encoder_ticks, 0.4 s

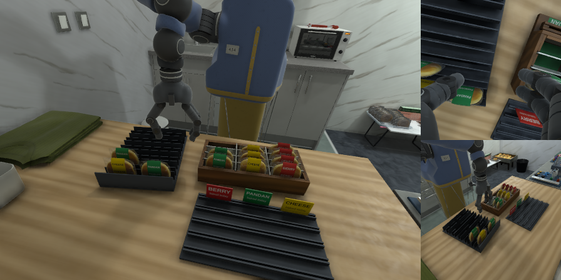R joints 121 28 -120 115 -65 19 60, 690 -100 151, 0 1 -100, -39 92 1, 86, tips 0 -55 177, 15 53 178, -15 54 178. Torso joints 603. Base. Camera 1167 160 503, -79 -23 -57, -31 95 5
3429,2369,683,3351,1304,2265,2732,86,0,-55,177,15,53,178,-15,54,178,603,0,0,2048

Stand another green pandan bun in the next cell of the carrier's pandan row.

3445,2439,620,3290,1289,2274,2578,86,0,-55,176,15,53,178,-15,54,178,604,0,0,2048
